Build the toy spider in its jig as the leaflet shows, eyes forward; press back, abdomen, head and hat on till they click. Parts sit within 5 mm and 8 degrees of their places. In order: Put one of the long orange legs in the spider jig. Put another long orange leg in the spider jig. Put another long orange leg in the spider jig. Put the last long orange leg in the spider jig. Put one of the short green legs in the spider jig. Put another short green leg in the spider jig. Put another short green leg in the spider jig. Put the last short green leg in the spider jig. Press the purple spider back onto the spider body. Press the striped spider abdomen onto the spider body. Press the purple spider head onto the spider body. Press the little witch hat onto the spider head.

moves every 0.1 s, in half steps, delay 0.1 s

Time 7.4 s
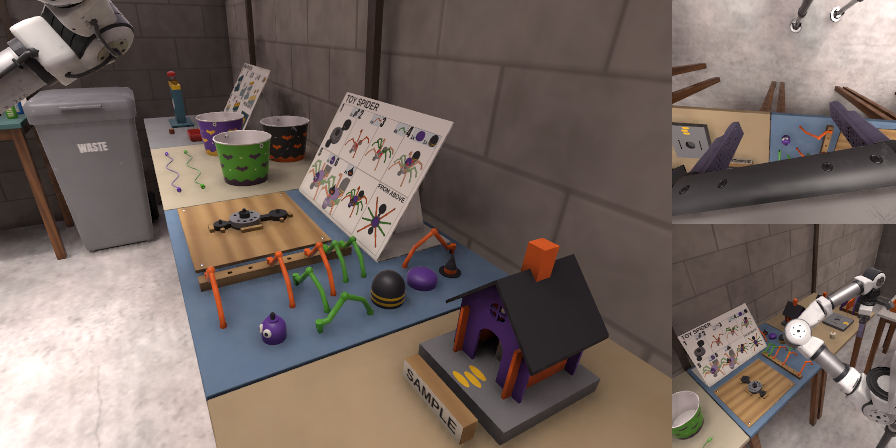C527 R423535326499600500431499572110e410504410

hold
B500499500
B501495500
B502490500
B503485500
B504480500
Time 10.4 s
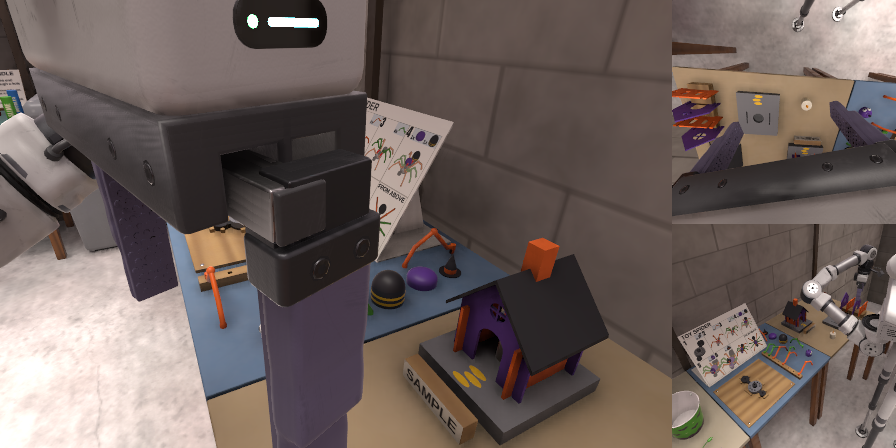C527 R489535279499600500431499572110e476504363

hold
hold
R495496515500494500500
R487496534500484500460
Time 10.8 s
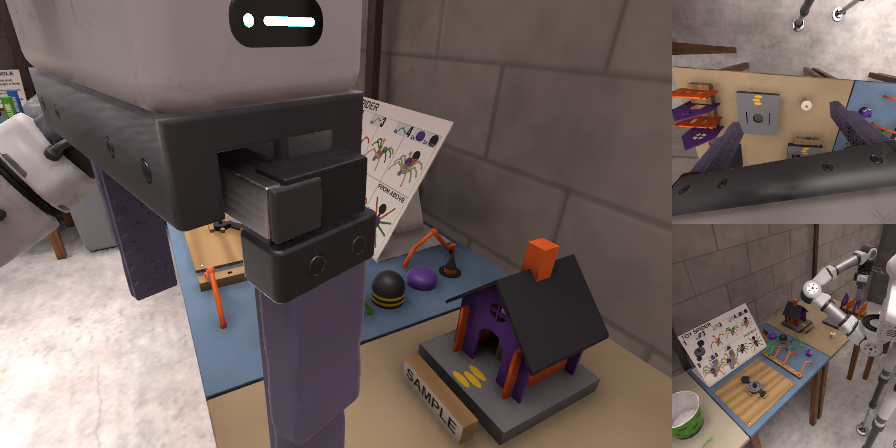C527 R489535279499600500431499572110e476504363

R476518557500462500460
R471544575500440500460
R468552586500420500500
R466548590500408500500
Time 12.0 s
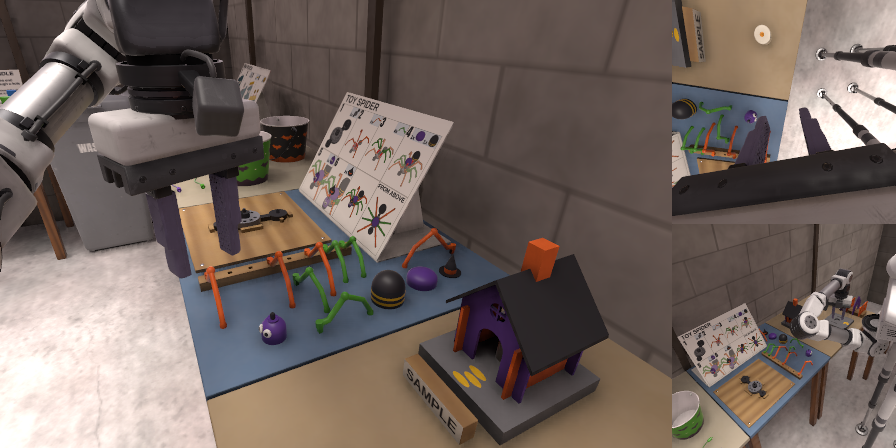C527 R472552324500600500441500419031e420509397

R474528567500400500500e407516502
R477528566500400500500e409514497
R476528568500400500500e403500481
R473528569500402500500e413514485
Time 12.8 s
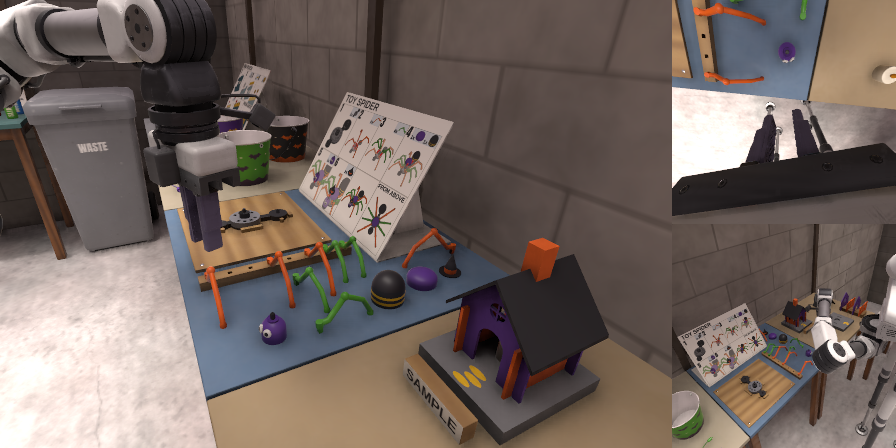C527 R461565354500600499578500437022e379513392

R469536585501400498500e433514468
R466538590500404500500e438500461
R466538590500414500500e448498464
R469538585502428501500
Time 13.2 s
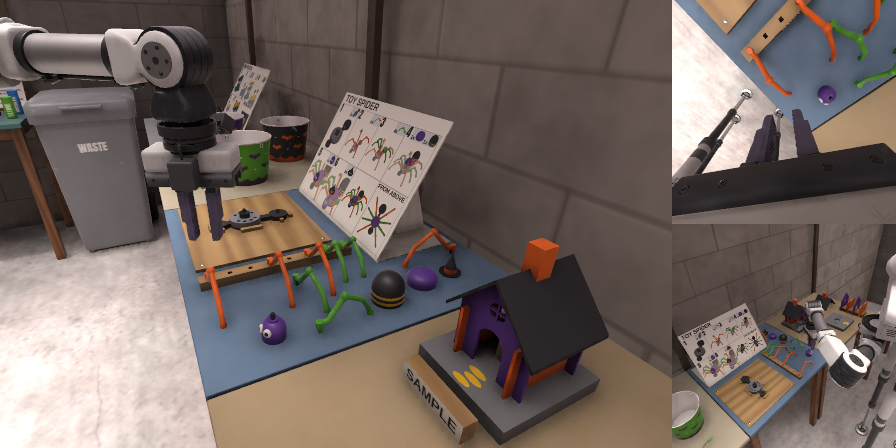C527 R454573372500600499600500507022e364516386

R477536562502454501500
R486532540502480501500
R494518519502494501500
hold
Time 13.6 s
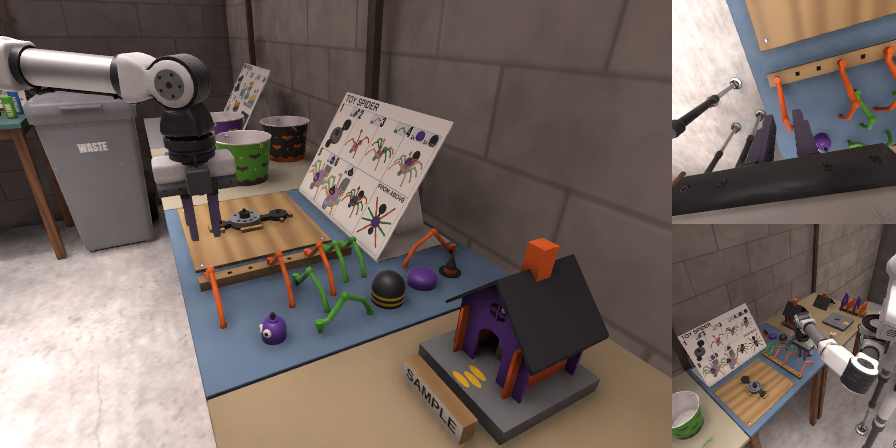C527 R448581386500600499590500543022e359517382

R500500500
hold
R501504498
R500518496
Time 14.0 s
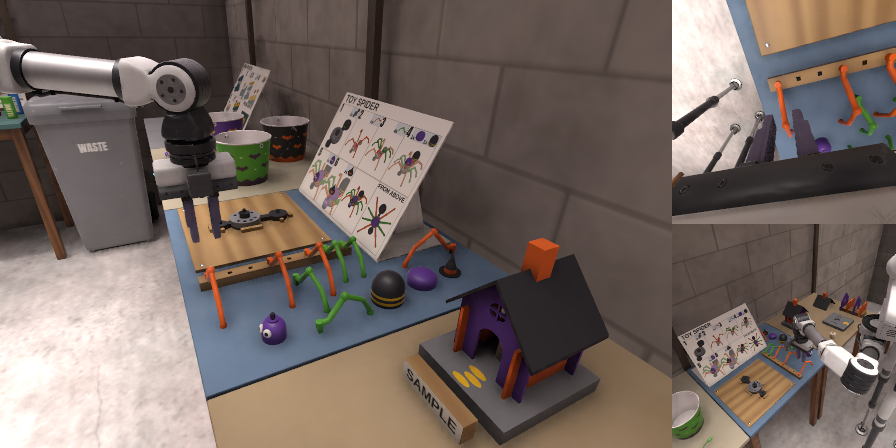C527 R448581387500600500590500543022e358517382

R498536495
R496554494500498500500
R496564494499498502500
R497566497
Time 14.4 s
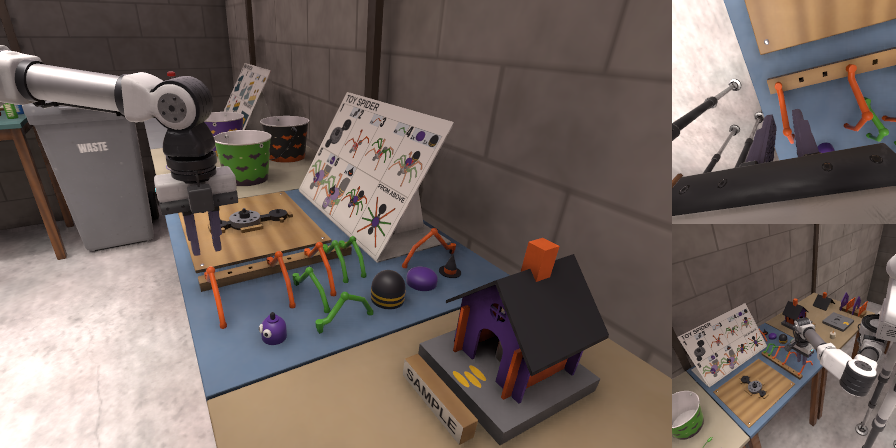C527 R448589386500600500590500544022e358519383

R498560499
R500546500e500528511
R500530500
R500516500
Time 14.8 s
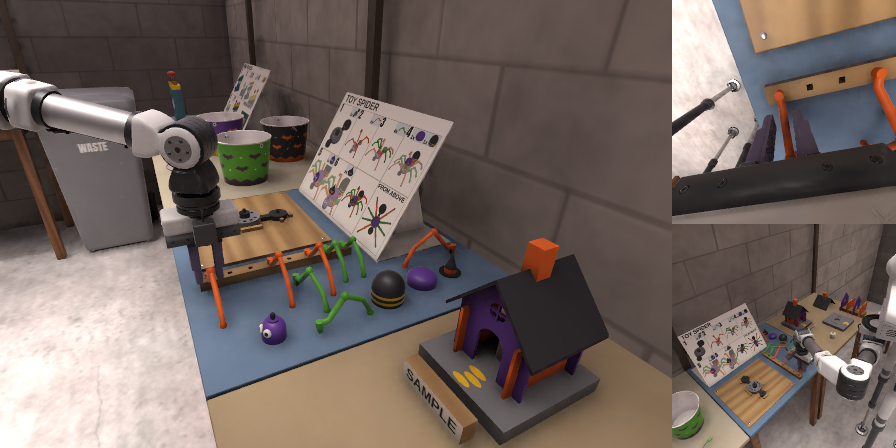C527 R447601385499600499590501544022e360525386

hold
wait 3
R500500500500500500478
hold
hold
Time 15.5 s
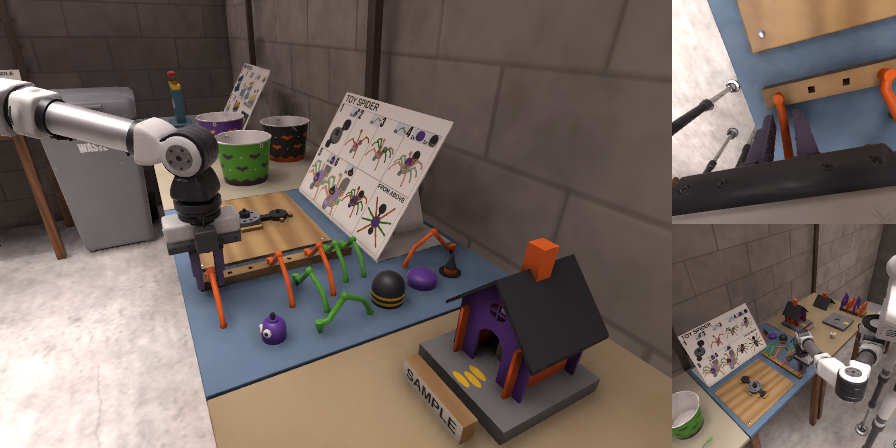C527 R447603385499600500590501544022e360526386

hold
hold
hold
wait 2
R500484500
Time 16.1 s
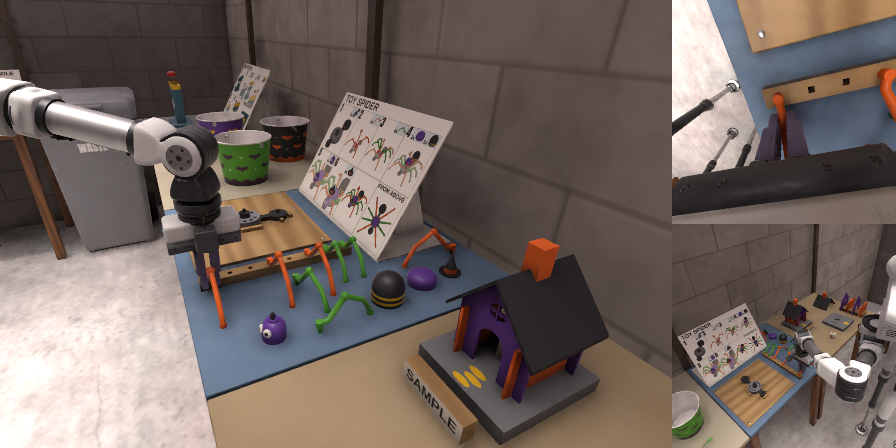C527 R447603385499600500590501544009e360526386

R499464502
R498444514500502500500
R498436534500508500500
R495448570498526499500
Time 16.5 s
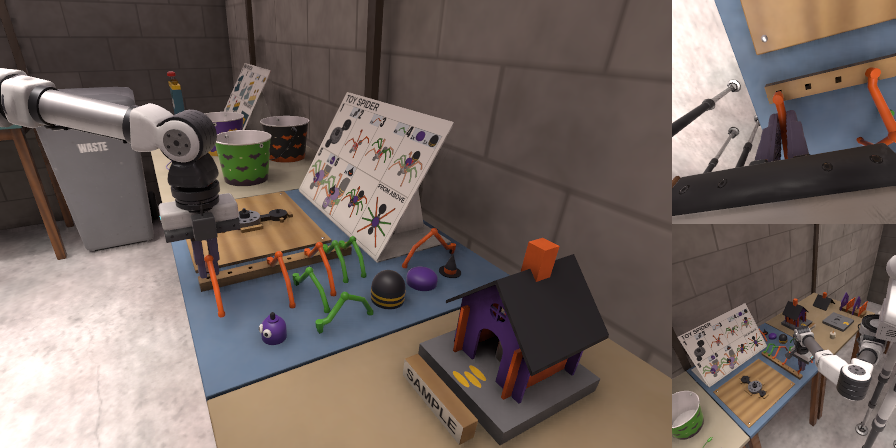C527 R447596387499600500590501543009e359523385

R492466602498546499500
R491480619500560500500
R492486621503568499500
R492490621503568499500
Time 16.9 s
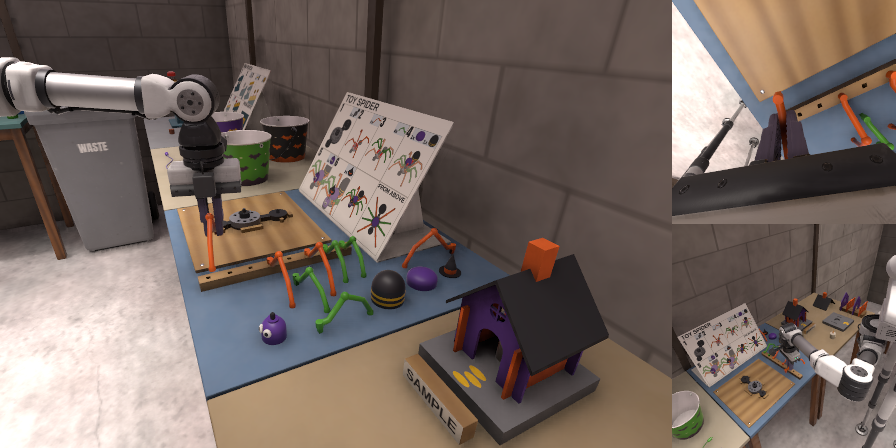C527 R446588406500600499599500514009e359524385

R492496621502564501500
R492512610502550501500
R494530592503532499500
R498542554503516499500
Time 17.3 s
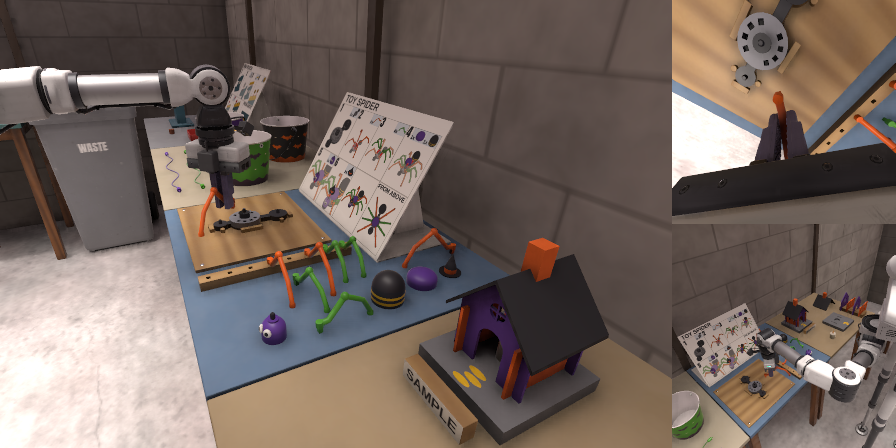C527 R444587432500600499595500469009e364530391

R498546519
R501530503
R500512500502500501500
hold
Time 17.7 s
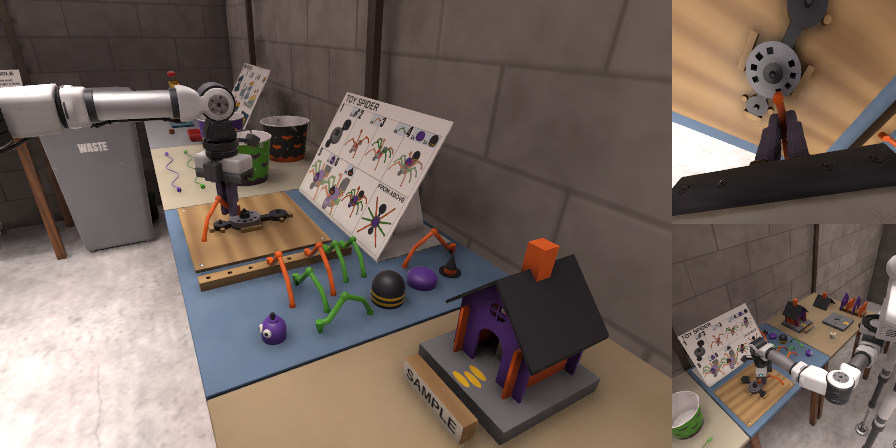C527 R443595439500600500593500462009e366535393

hold
R498504499
R498510499499498502500
R498514499
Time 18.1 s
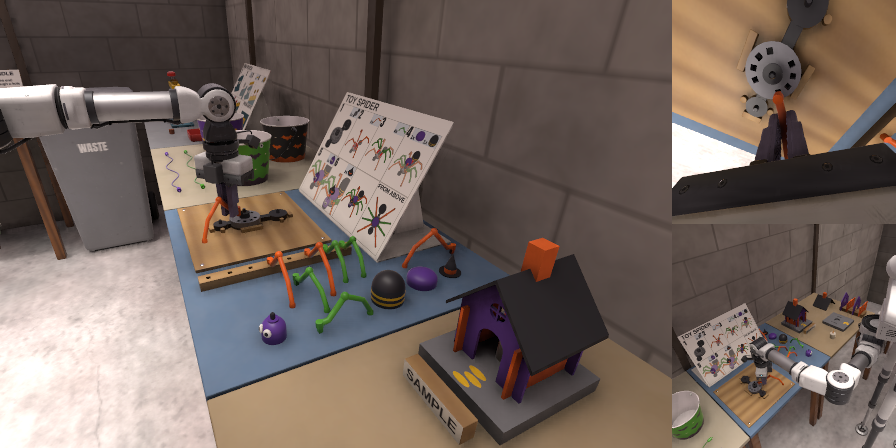C527 R443596438500600500593500462009e366535393

R500516500
R500516500
R500514500
R500512500
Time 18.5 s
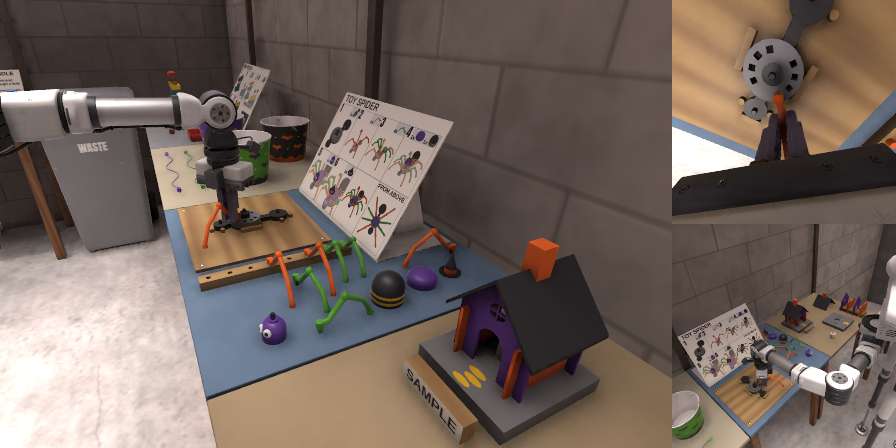C527 R443599438499600500593501463009e366536393

R500510500
R500506500
hold
hold
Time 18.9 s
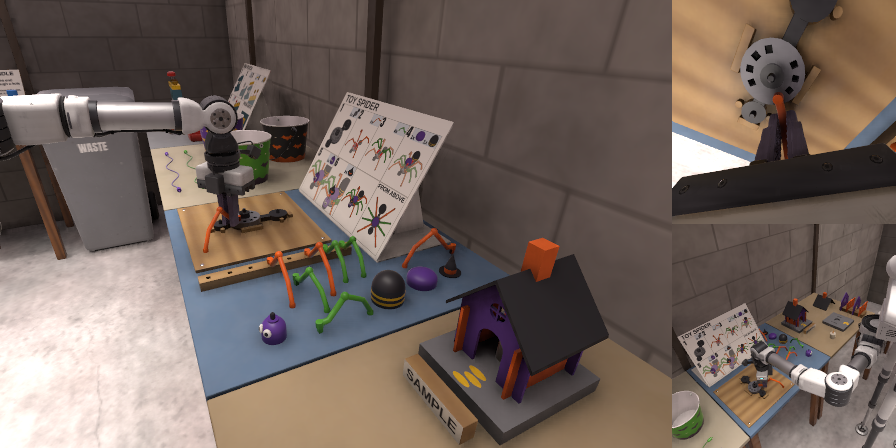C527 R443601438499600500593501463009e366537393

R500500500500500500510
R500500500500500500508
hold
hold
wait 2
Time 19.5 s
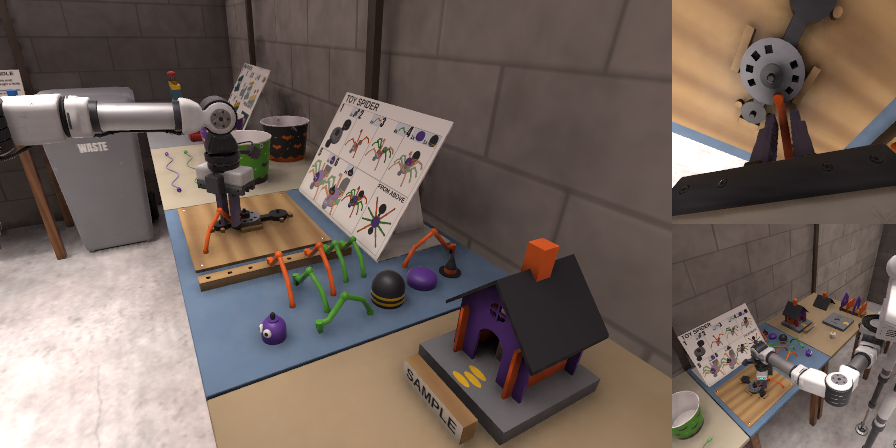C527 R443601438499600500593501463017e366537393

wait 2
R500474500
R504442500e504480500
R520414494502504501500
R544406485504508502509
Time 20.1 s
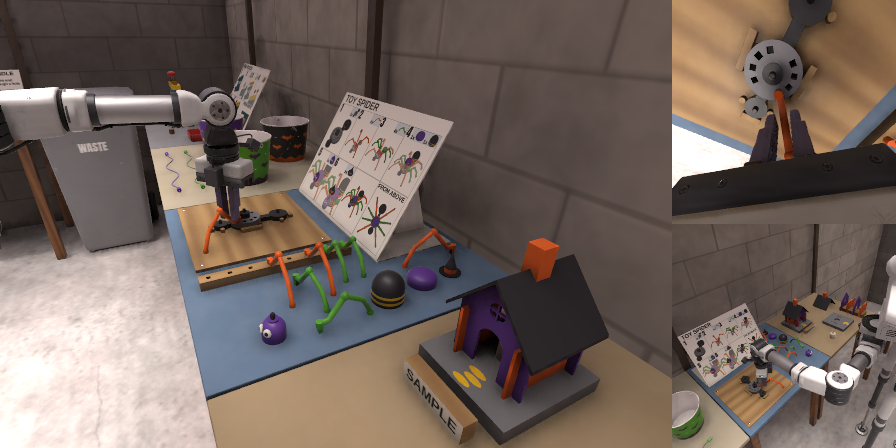C527 R444595438499600500593501463017e366535393

R580430472507518503500
R613464463511530505500
R627488461515538507500
R630496460516544507500
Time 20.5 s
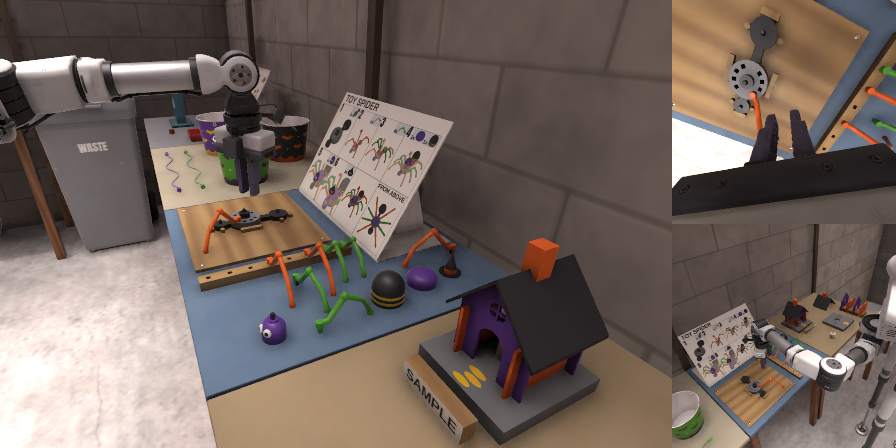C527 R460581433497600506587505451017e378526397

R629496461517548510500
R629496461518550513500
R629498461519552515500
R628498459519554517500
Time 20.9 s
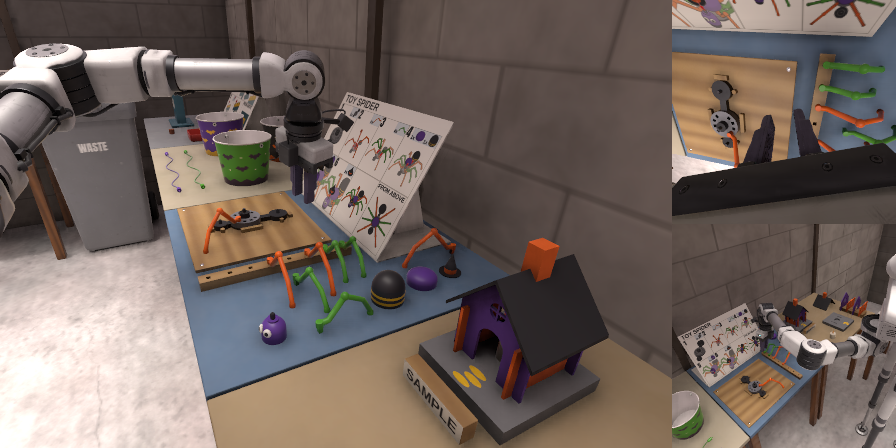C527 R488580425494598520564519425026e402522402

R627496461519554522500
R629494461518552523500
R630496460516548523500
R627496461516544523500
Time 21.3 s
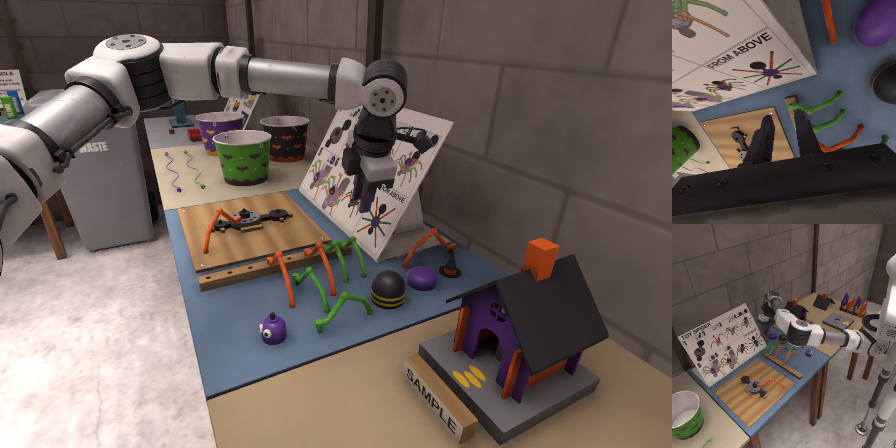C527 R516579416490593536525537411026e432519399

R627496461514540522500
R626498462513536521500
R617516474510528517500
R599534490507520514500
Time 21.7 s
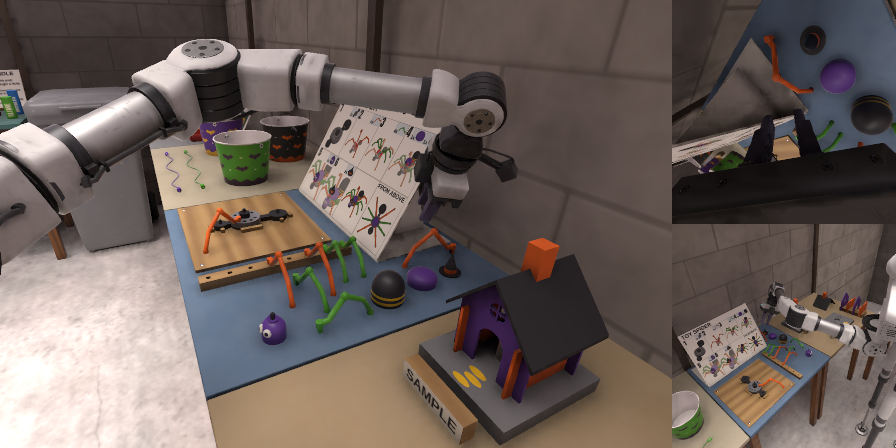C527 R544578408487586549490548413026e462521386

R554546511
R514546524502504501500
R495530522
hold
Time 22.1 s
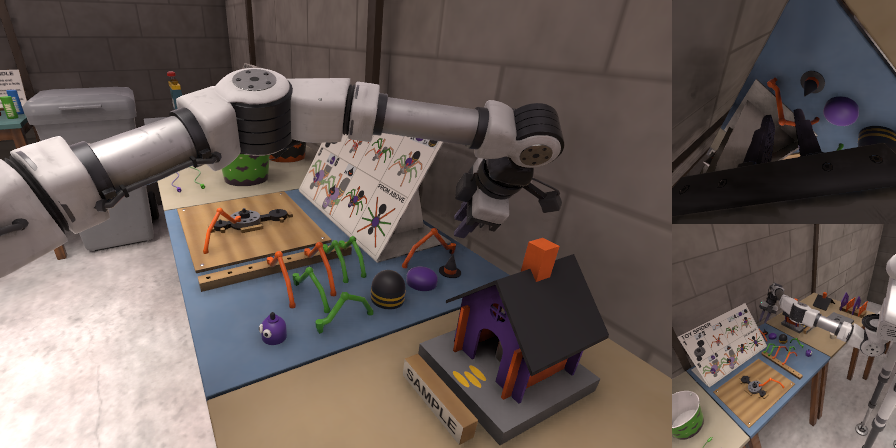C527 R557586408486584553479549416026e475529377

hold
hold
hold
hold
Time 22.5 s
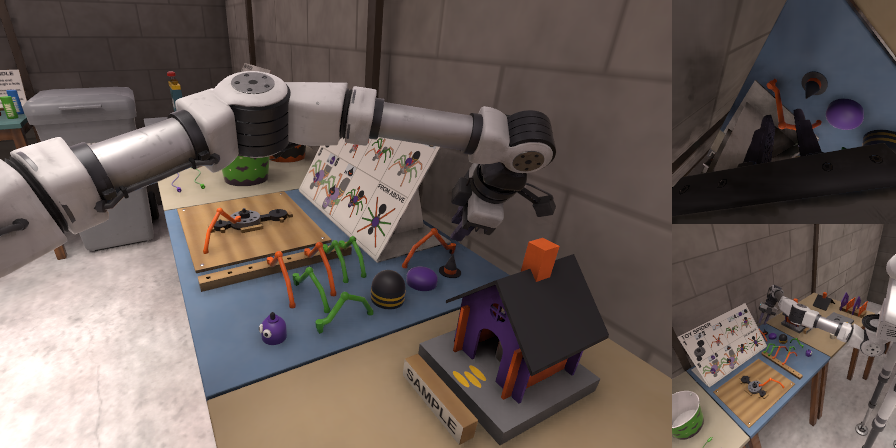C527 R556588409487584553479550416026e475529378

R499500502
hold
hold
hold
R498510510505508502500
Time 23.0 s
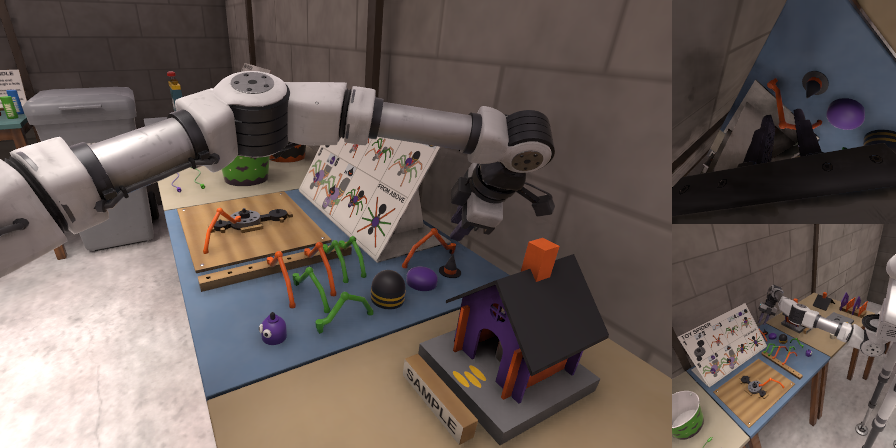C527 R556588410487584553479550416026e474529378

R494522517511516505500
R491534525516522507500
R491538531521526507500
R491542535515518505500
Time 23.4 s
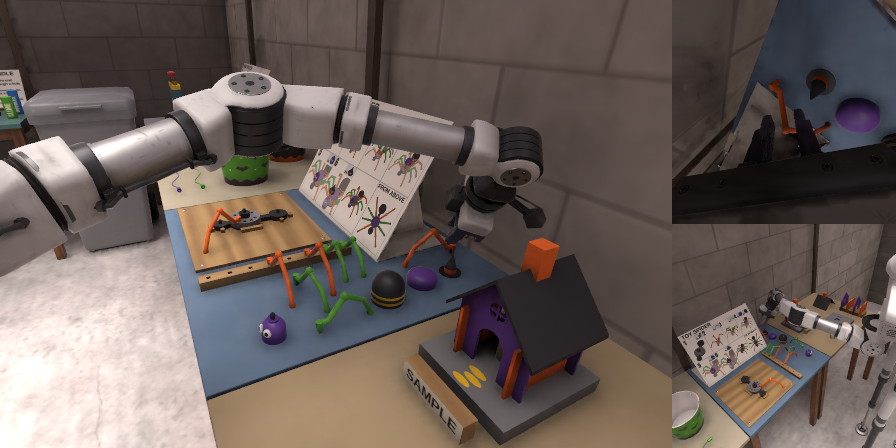C527 R555592413490579560469555422026e472530381

R494542537
R498536530
R497524521
R498510510
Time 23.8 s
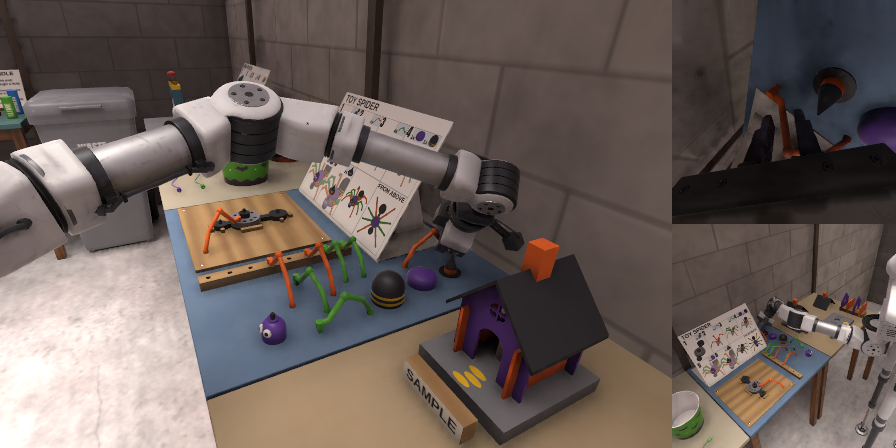C527 R554601420493575566462559429026e471534383

hold
hold
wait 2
R501500498
hold
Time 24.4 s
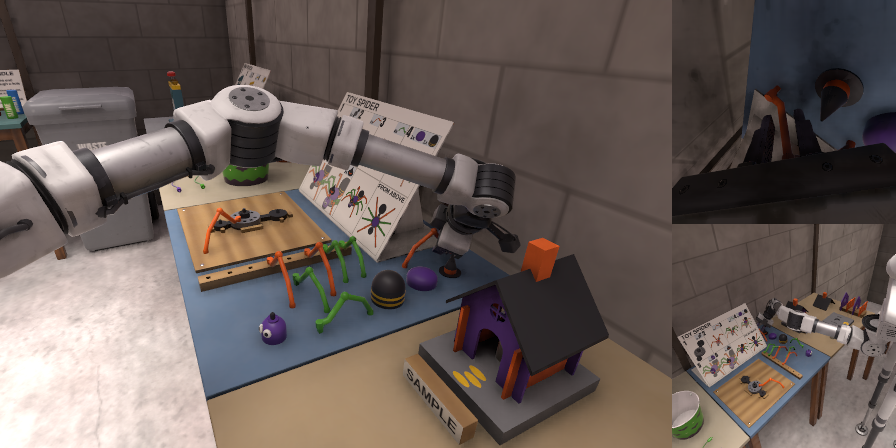C527 R554602422493575566462559429026e470534383

hold
hold
R500500500500500500474
hold
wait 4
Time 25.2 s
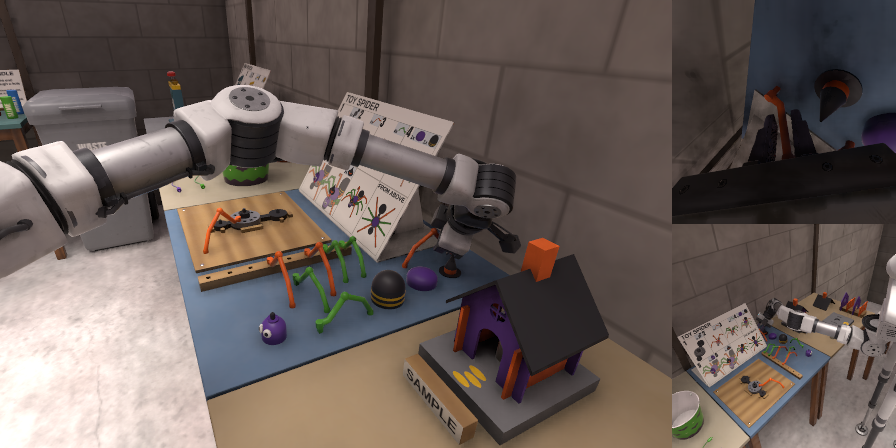C527 R554602421493575566462559429012e470534383

hold
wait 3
R500480500
R500456500
R496424498
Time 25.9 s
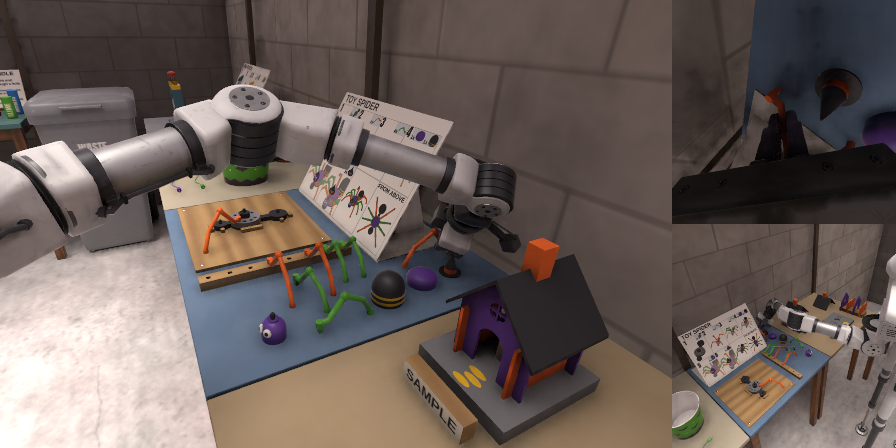C527 R554601421493575566462559429009e470533383

R487404494
R453410477e452442520
R418432459
R390464451
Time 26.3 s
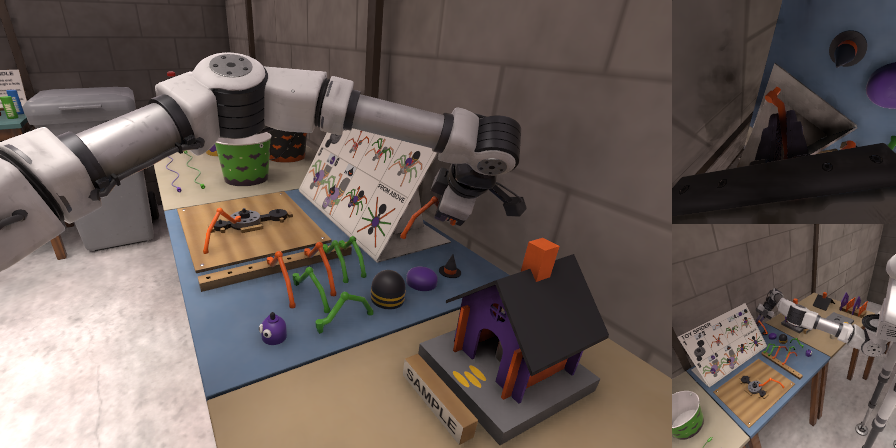C527 R549583419494575566462559429009e464523385

R377488451499500502500e401466541
R371500466497506503500e387490548
R370504486495512502500e368494544
R372504513496518500500e350512542
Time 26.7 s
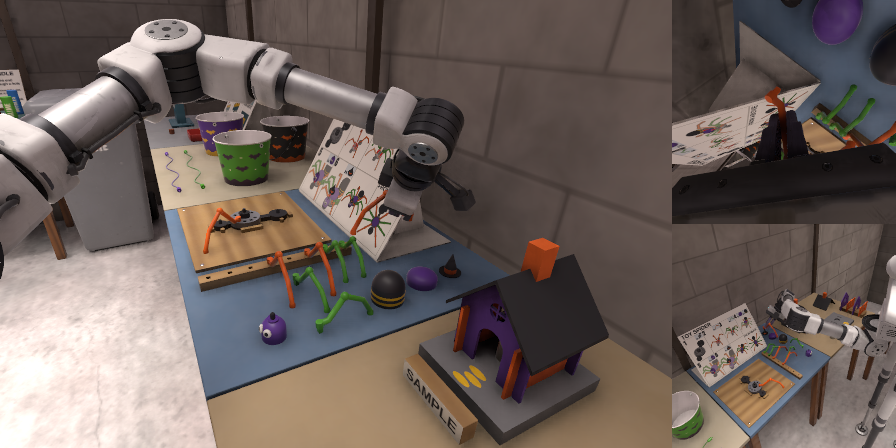C527 R524578409496575566460559430009e442515394

R374502536496524500500e336514529
R381502556494526499500e324536520
R386500567495528498500e319548502
R388500573496532498500e322540477
